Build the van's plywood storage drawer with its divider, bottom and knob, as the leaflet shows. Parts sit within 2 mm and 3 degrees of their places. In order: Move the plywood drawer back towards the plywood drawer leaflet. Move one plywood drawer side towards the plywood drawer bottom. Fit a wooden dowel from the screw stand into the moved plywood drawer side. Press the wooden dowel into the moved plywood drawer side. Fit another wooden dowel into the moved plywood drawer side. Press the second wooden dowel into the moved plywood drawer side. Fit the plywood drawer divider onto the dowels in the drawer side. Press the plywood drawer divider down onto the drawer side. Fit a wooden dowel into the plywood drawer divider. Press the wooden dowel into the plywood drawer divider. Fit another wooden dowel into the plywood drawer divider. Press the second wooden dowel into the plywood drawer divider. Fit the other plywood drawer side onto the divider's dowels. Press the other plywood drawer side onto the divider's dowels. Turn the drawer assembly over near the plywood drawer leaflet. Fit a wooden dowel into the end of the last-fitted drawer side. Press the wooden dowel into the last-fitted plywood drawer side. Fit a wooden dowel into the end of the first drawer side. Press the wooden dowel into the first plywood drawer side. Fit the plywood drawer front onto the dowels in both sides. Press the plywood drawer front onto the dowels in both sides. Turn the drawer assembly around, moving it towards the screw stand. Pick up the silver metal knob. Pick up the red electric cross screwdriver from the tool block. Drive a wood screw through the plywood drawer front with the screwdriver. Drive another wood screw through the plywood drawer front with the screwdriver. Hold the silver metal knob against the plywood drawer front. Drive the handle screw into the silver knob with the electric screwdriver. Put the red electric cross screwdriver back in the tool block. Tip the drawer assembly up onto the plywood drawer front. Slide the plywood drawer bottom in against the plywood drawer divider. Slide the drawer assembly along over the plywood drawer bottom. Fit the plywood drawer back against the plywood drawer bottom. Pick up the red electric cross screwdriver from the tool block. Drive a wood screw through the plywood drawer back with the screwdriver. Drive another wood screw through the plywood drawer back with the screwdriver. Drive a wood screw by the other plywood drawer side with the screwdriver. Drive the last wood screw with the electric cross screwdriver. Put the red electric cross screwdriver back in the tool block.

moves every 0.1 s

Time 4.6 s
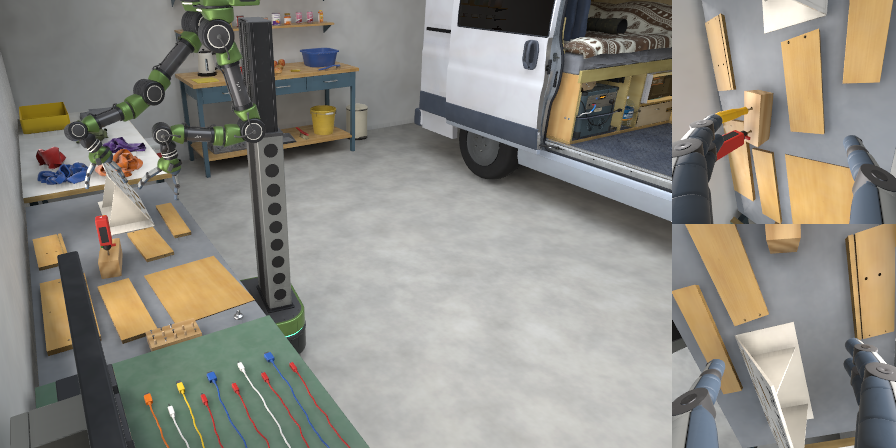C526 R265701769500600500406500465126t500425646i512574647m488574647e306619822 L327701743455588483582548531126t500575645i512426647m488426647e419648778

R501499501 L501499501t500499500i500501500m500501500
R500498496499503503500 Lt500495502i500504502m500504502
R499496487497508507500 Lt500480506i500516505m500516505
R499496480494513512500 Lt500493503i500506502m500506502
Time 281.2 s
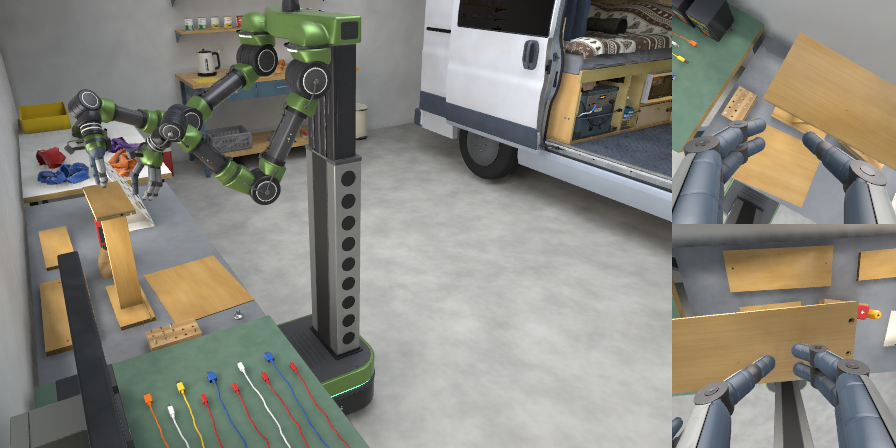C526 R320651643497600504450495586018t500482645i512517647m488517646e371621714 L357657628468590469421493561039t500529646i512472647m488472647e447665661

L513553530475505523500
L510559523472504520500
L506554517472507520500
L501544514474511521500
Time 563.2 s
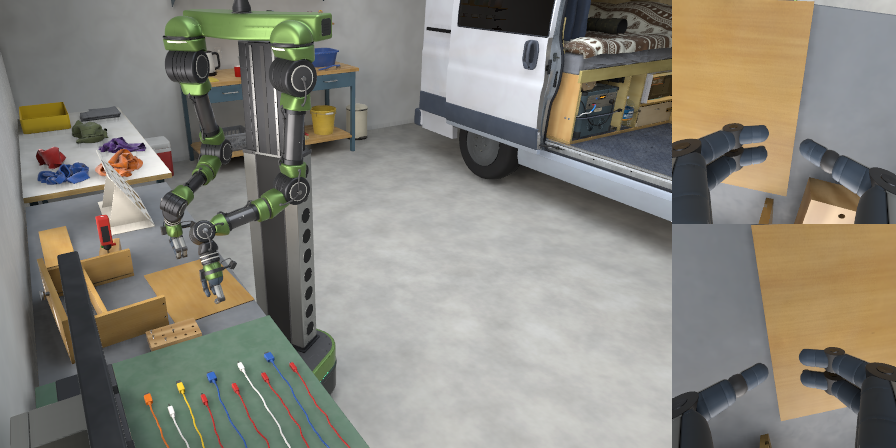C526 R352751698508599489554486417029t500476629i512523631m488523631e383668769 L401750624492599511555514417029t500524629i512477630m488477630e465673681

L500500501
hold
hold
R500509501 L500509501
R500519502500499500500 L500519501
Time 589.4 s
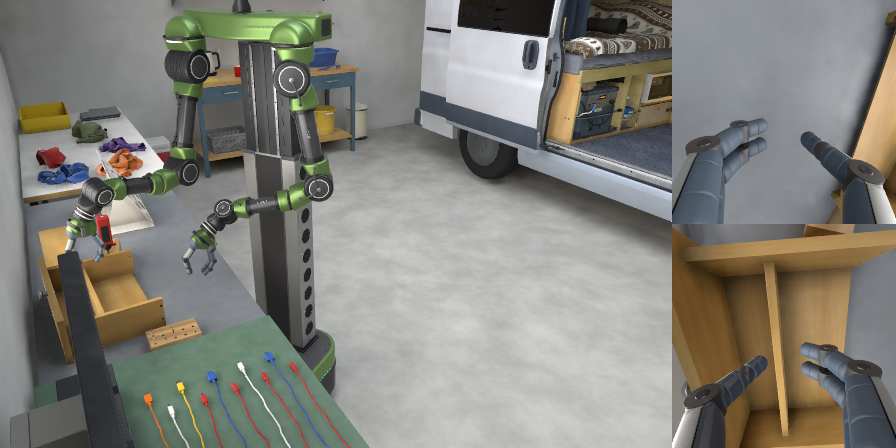C526 R297718636498600500583502556035t500473646i512526646m488526646e359671720 L379745663476596484420471447036t500527646i512474647m488474646e487672686

B501464474
B502454467
B502446461
B502442458
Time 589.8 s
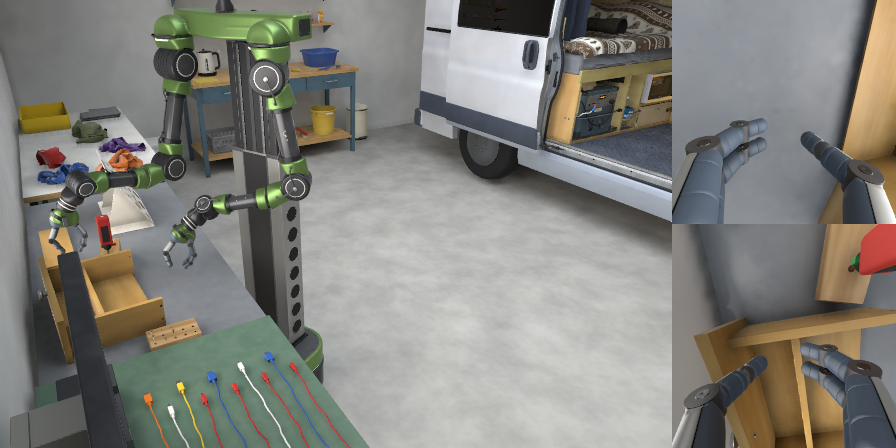C526 R270718660498600500588502547035t500473646i512526646m488526646e341671736 L354745679475596486415472455036t500527646i512474647m488474646e465672689

B502442457
B502445458
B501449461
L503499499500500500500 B501456467
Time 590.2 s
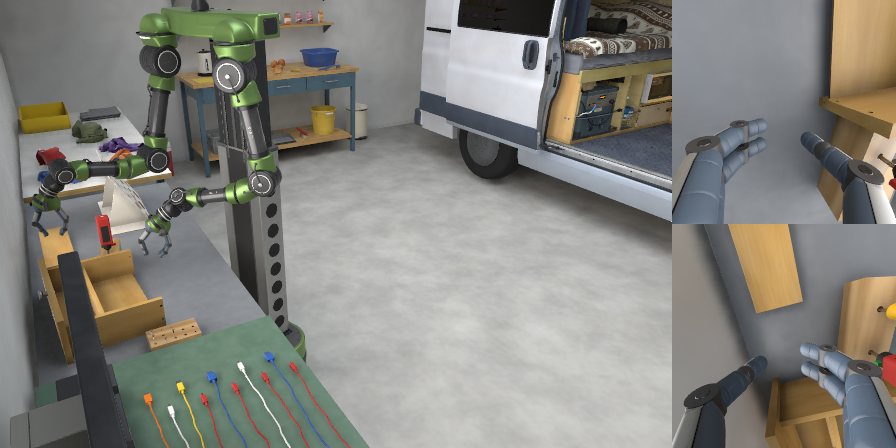C526 R241718693498600500593502536035t500473646i512526646m488526646e321671759 L326745701474596489410472466036t500527646i512474647m488474646e438672697

B501466475
B501478483
B501490492
hold
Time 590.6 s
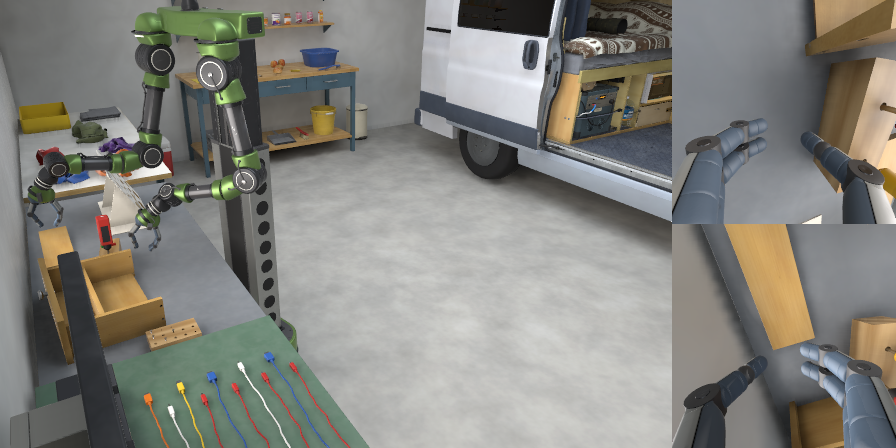C526 R229718709499600499595502531035t500473646i512526646m488526646e313671770 L315745712474596491408472471036t500527646i512474647m488474646e427672701

hold
hold
hold
hold
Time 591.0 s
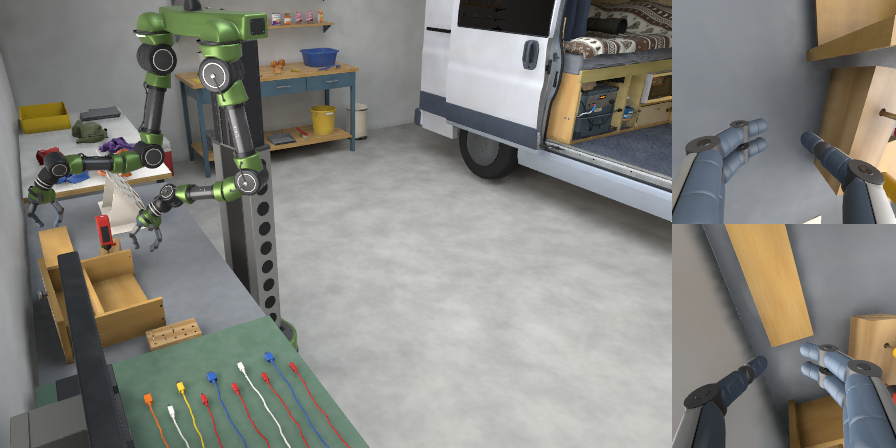C526 R231718708498600500595502531035t500473646i512526646m488526646e314671769 L316745710473596491409472471036t500527646i512474647m488474646e427672701

hold
hold
hold
hold
